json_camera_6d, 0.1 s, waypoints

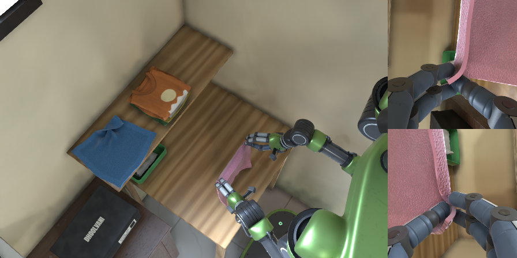R 222 52 1591, -88 -1 47, -37 -61 -70, 0, tips 0 -10 147, 12 5 147, -12 5 149. L 101 212 1518, -50 -51 70, 37 61 70, 0, tips 0 6 146, 12 -6 147, -12 -1 145. Base. Camera 2493, -4 -44 -90
{"right": {"position": [0.222, 0.052, 1.591], "rotation": [-0.299, 0.792, -0.533, -0.369, -0.611, -0.701], "gripper": 0.000, "thumb": [0.000, -0.010, 0.147], "index": [0.012, 0.005, 0.147], "middle": [-0.012, 0.005, 0.149]}, "left": {"position": [0.101, 0.212, 1.518], "rotation": [0.783, -0.610, 0.118, 0.370, 0.610, 0.701], "gripper": 0.000, "thumb": [0.000, 0.006, 0.146], "index": [0.012, -0.006, 0.147], "middle": [-0.012, -0.001, 0.145]}, "base": [0.000, 0.000, 0.000]}

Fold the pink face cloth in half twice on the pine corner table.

{"right": {"position": [0.201, 0.032, 1.581], "rotation": [-0.298, 0.787, -0.541, -0.389, -0.617, -0.684], "gripper": 0.000, "thumb": [0.000, 0.006, 0.139], "index": [0.012, -0.006, 0.142], "middle": [-0.012, -0.010, 0.142]}, "left": {"position": [0.079, 0.191, 1.508], "rotation": [0.781, -0.616, 0.106, 0.392, 0.615, 0.684], "gripper": 0.000, "thumb": [0.000, -0.009, 0.138], "index": [0.012, 0.006, 0.142], "middle": [-0.012, 0.008, 0.141]}, "base": [0.000, 0.000, 0.000]}
